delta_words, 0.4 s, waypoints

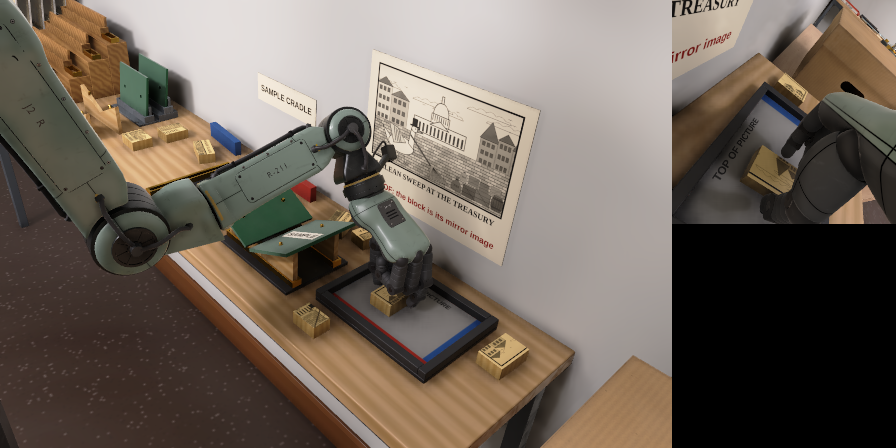R 125 607 749, 0 100 0, 67 1 -74, 32, tips 19 21 148, 20 91 150, 8 52 89, -13 49 79. Base. Camera 646, 3 55 84, 100 -5 0

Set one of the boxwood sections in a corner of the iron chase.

R up 30 tipaway 1 ccw 16 tipright 1 open 23t500485500i500515500m500500499r500500500 B500500500
